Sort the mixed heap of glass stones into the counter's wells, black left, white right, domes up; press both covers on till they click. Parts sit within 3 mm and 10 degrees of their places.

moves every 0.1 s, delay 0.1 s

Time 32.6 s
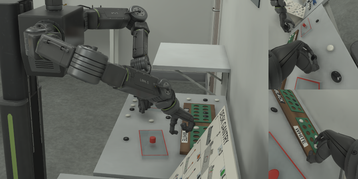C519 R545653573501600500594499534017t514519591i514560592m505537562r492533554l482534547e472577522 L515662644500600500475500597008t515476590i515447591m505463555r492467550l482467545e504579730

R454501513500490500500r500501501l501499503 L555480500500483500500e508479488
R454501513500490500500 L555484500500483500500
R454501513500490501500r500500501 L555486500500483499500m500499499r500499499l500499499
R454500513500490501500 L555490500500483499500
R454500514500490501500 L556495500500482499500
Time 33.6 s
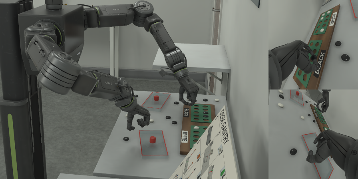C519 R507655584501600500580500561017t514519591i514560592m505537562r492534556l482533550e454579512 L563654643499600500431500573009t515476590i515447592m505462553r492465548l482466543e512572716

R473512508500492501500 L521507501501486499500e506508485
R484510505e501503501 L507507501
R493508503 L501506501
R497504501500499500500
R499502501
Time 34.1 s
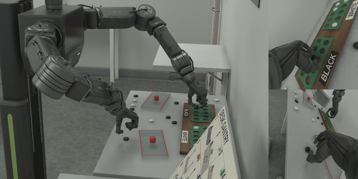C519 R498659587500600500574500567017t514519591i514560592m505537562r492534556l482533550e451582511 L570657643500600500421500562009t515476590i515447592m505462553r492465548l482466543e514575710

hold
hold
hold
R500511500 L499504501
R500521500t500503500i500497500 L499508501
R500524500t500505500i500495500 L499511501499500500500
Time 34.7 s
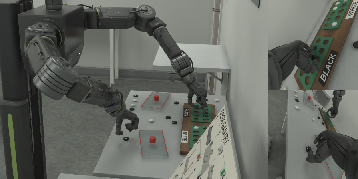C519 R498662587500600500574500567017t514519591i514560592m505537562r492534556l482533550e451583511 L570658643500600500421500562009t515476590i515447592m505462553r492465548l482466543e514575710

R499519500 L499510501t500496499i500505498r500499499
R499511501i500495500 L499508501t500499499i500502499r500499500
Rt500502500i500495500 L499506501t500501500i500499500r500501500
Rt500498500i500499500 Lt500501500r500501500
Rt501501499i501497499m500500499r500500498l500500499 L499501500t500502500i500498500
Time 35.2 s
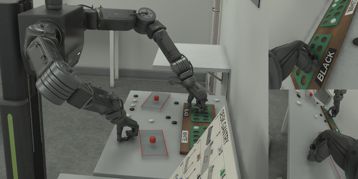C519 R498667587500600500574500567010t514523591i515554591m505537562r492534556l482533550e453587512 L570662644500600499421500562010t515477591i515446592m505462553r492465548l482466543e514578709

Rt501504498i501495498m500500497l500500498 L499494500t500503500i500497500
R498501500r500500497 L497487500t500504500i500495500r500500501
R498496500t501506499i501494499m500500497l501500498 L488477503500502500500i499496500m500501504r500500503l500500501
R499490500m500500497r500500498l501500498 L476473505500504500500m500501506l500501504
R500482501i501493498r500500498 L464478508500506500500m500501506r500499504e489483527
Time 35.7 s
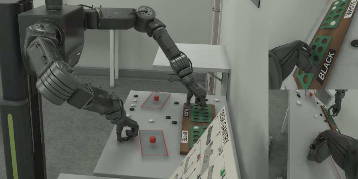C519 R498667587500600500574500567009t514524590i515553591m505537559r492534553l483533548e453587512 L568658644500600500422500563017t514481591i515441592m505463555r492466549l482466544e514577711

R504477503500501500500 L455488509500506500500m500500505r500501504e487489528
R519476510500504500500t501507497m500500497r500500498l500500498e518489507 L451496511500507500500m500500504r500501504
R537479518500507500500e534493515 L450499511500507501500l500500501
R550481525500509500500e548492525 L450499511500507501500l500500501
R555483528500510500500m500501498r500501498l500501498 L449501511500507501500r500500501l500500501
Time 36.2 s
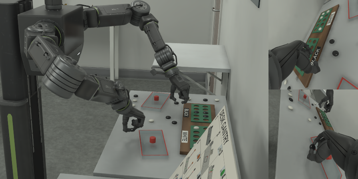C519 R506658591500600500577500563008t515524591i515553592m505537555r492533550l482533545e457583513 L550653648501600500428501570017t514481591i514441592m505464562r492466555l482467548e508572724

R555485528500510499500 L449501511500507501500l501500502
R555488528500510499500 L448500510500507501500
R555492528500510499500 L449500510500507501500l500500501
R556496528500510499500r500501499l500501499 L449500510500507500500
R556498528500510499500e537503542 L450501511500507500500
